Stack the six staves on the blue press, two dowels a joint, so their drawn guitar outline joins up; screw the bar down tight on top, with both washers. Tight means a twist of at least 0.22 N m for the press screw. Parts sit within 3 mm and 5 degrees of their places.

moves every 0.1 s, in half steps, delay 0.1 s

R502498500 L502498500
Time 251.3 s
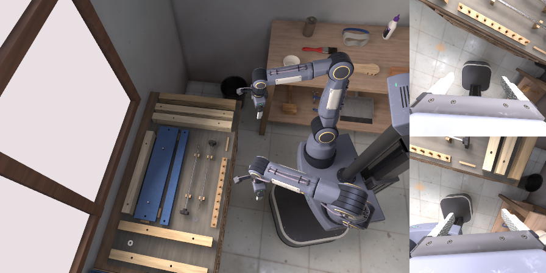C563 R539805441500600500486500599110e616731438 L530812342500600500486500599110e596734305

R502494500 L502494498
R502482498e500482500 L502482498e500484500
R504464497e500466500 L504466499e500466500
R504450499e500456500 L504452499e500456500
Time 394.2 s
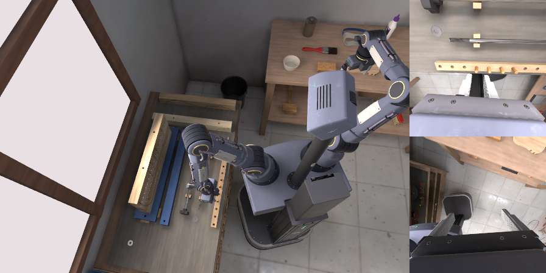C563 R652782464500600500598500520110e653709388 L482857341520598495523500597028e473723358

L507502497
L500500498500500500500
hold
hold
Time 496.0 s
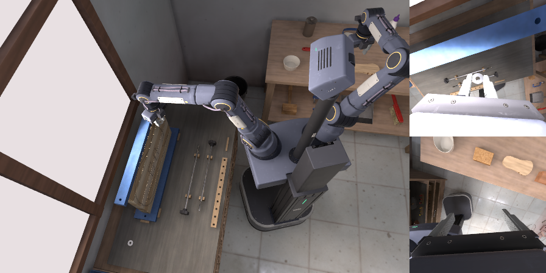C563 R660782495500600500598500519110e660709419 L423776414500600500554500584026e500710396

L465484609502478500500
L467490607502478500500
L467494607500480500500
L469494598500480500500
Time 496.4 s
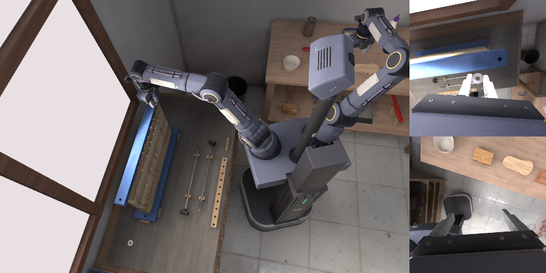C563 R660782496500600500598500519110e660709419 L416773437501600500540500592026e490716409

L477496576500484502500
L485496548502490502500
L494496522
hold
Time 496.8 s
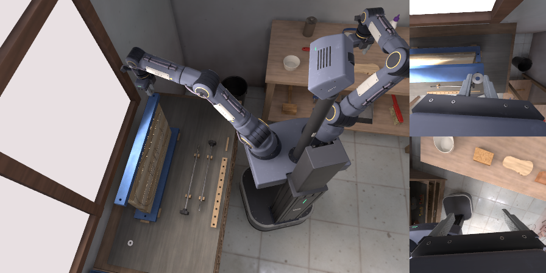C563 R660782496500600500598500519110e660709419 L411772452500600500531500595026e483725421

L502498500500500500500
hold
hold
hold
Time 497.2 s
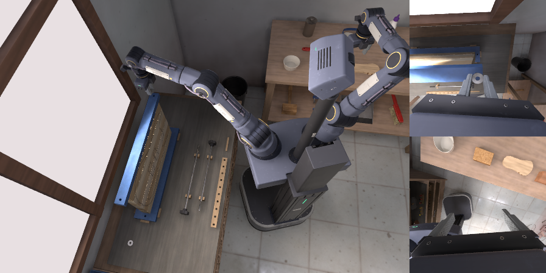C563 R660782495500600500598500519110e660709419 L411772452500600500531500595026e482726422

hold
hold
L501498496
hold
L501498496
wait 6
L505510495
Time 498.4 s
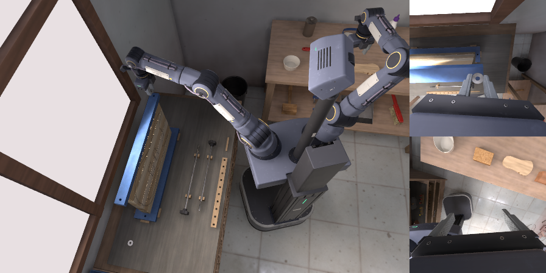C563 R660782496500600500598500519110e660709419 L411772452500600500531500595026e482725422

L509524494
L509528494e513490502
L507526494
L503522495
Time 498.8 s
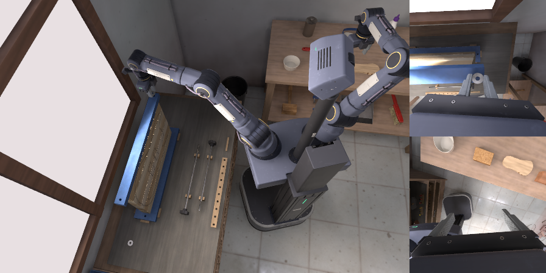C563 R660782495500600500598500519110e660709419 L412777451500600500531500595026e484724421

L501516496
L502508498
L502502498500500500515
hold
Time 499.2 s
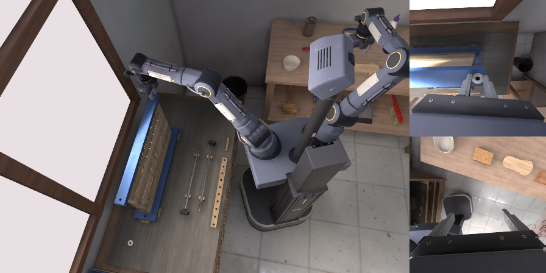C563 R660782495500600500598500519110e660709419 L412780451500600500531500595026e484723421

L502498498
hold
hold
hold
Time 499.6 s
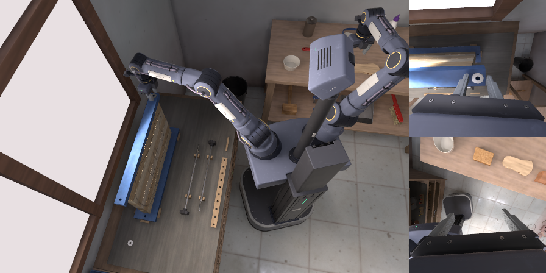C563 R660782496500600500598500519110e660709419 L412780451500600500531500595041e484723421

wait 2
L504482497
L507466496500502500526
L527466491502516500500
L549480482504530497500
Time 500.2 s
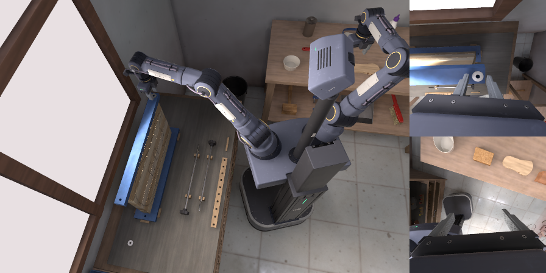C563 R660782496500600500598500519110e660709419 L412777451500600500531500595041e485723421

L564496475505538497500
L566512474505540495500
L566530474503540495500
L564548475501540496500
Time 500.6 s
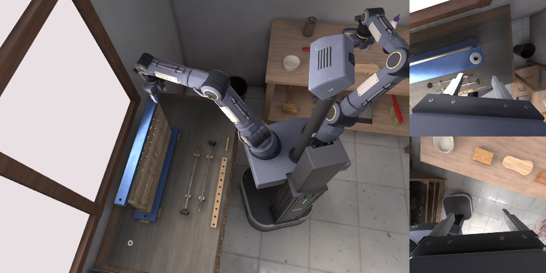C563 R660782495500600500598500519110e660709419 L424776446503600503554496584067e493715411

L566566474503540495500
L564580475503538493500
L562590475503538493500
L562596475501538494500
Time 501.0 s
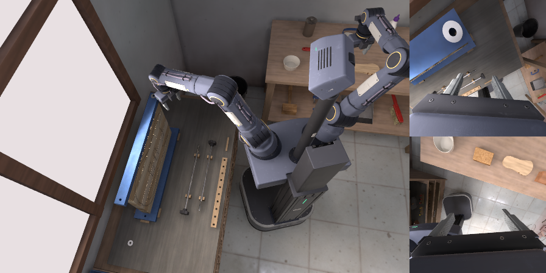C563 R660782495500600500598500519110e660709419 L437790442507600503575493565067e498711402

L562594473501538496500
L564596473501538496500
L562596473501538494500
L562596473501538494500
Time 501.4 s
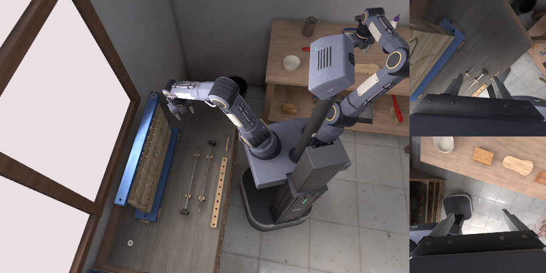C563 R660782496500600500598500519110e660709419 L450810437511599501590489542067e499711399

L562596473499538494500
L562596475499538494500
L560594476499538494500
L560594474499536496500
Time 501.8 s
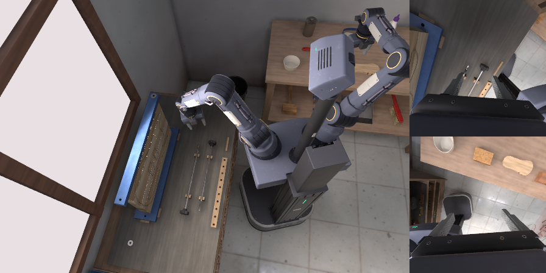C563 R660782495500600500598500519110e660709419 L463831431516599497598485515067e495713405

L558592472499536496500
L558588474499536496500
L543568481499526496500
L528544488500516498500
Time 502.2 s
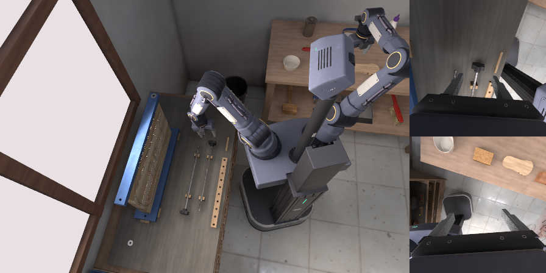C563 R660782496500600500598500519110e660709419 L475851426518598491598481489067e487720415

L513520493500508500500
hold
hold
L500498498
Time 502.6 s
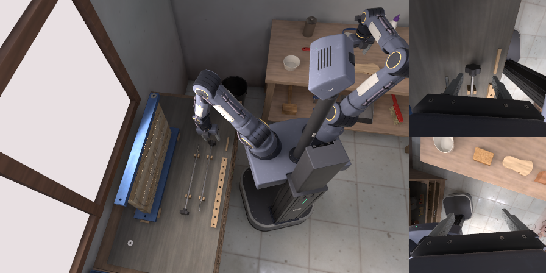C563 R660782496500600500598500519110e660709419 L479857425518598489596481481067e483724420

hold
hold
hold
hold
hold
L500500498
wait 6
L498510500
L496524503
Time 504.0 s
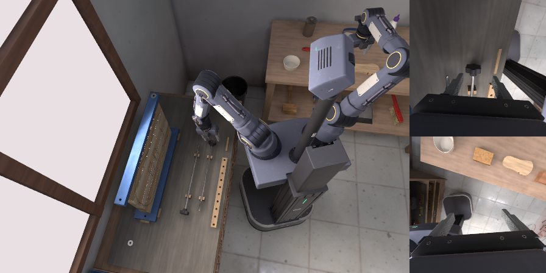C563 R660782496500600500598500519110e660709419 L479857425518598489596481481067e483724420

L496538503500500502500
L496546503501500504500
L498544498
L501540496
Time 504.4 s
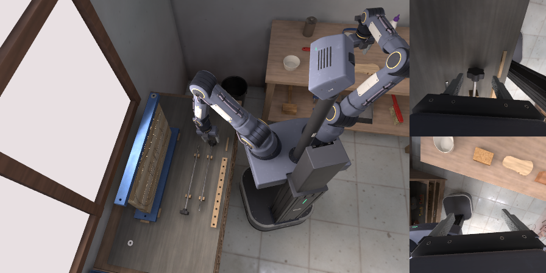C563 R660782496500600500598500519110e660709419 L478865426517598489596482481067e478730424

L505532495
L505524497
L504512497
hold
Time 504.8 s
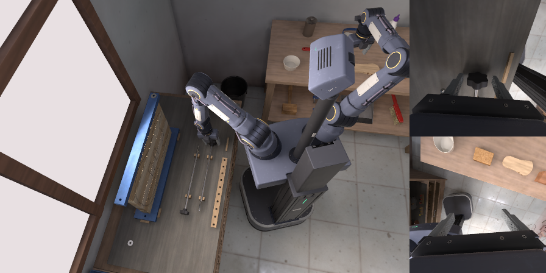C563 R660782496500600500598500519110e660709419 L479872425516598489597482481067e474736428

hold
L502500498500500500460
L502500498500500500460
L500498498500500502460
hold
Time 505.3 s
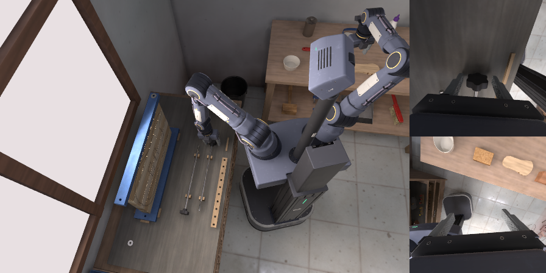C563 R660782496500600500598500519110e660709419 L479873425516598489597482481067e473737428

L502498500500500500460
L502500500500500500460
L502500498500500500490
L502500498502500500490
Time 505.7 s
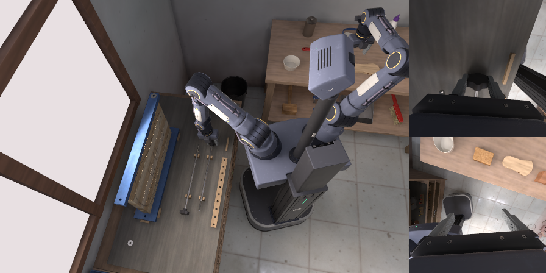C563 R660782496500600500598500519110e660709419 L479872425516598489597483481045e474737428

L502500498502500500490
hold
hold
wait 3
L500496498
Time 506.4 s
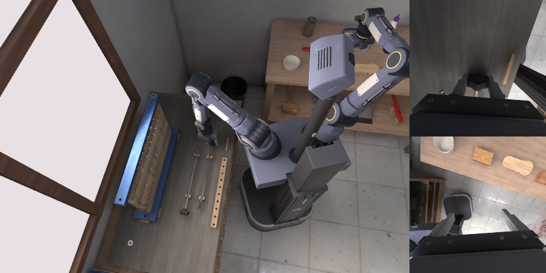C563 R660782496500600500598500519110e660709419 L479872425515598490597483481045e474737428

L500490498
L500480498
L502472498
L502464500500500500500
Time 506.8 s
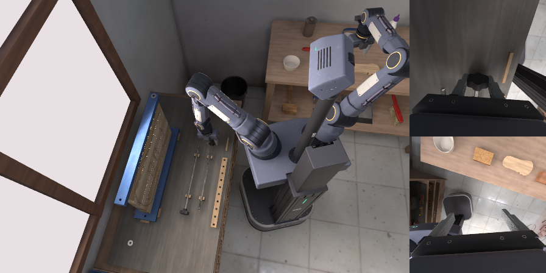C563 R660782495500600500598500519110e660709419 L479870425516598491597483481045e474735426

L502458500
L500460498
L502468498500500500500
L502476498
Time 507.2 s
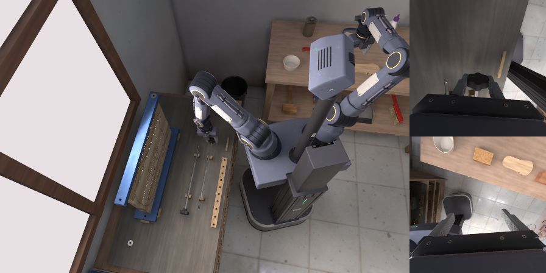C563 R660782496500600500598500519110e660709419 L479862425516598492597483481045e479728422

L502484498
hold
hold
L500498498
hold
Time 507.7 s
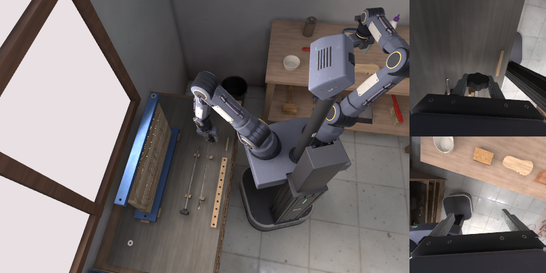C563 R660782496500600500598500519110e660709419 L479860425516598492597483481045e481726420

hold
L502492498
L500484500500498500500
L500472500504496501500
L500460500509496502500
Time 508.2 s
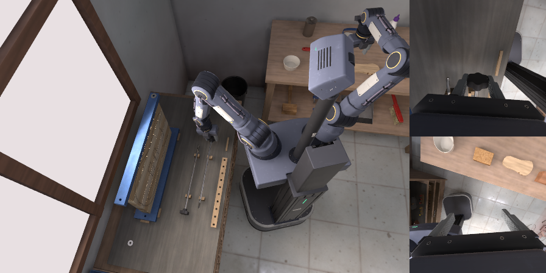C563 R660782496500600500598500519110e660709419 L479858425516598493597483482045e482724419

L500446500515496503500
L500432502517494503500
L499420504519492504500
L499410504522494506500
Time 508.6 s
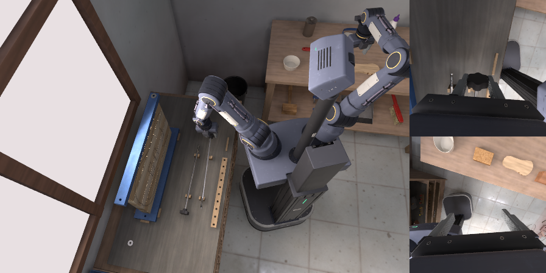C563 R660782495500600500598500519110e660709419 L479846426514599505598487484045e489716406

L499404504524494505500
L499402504526492505500
L495404505526492505500
L493402507526492505500
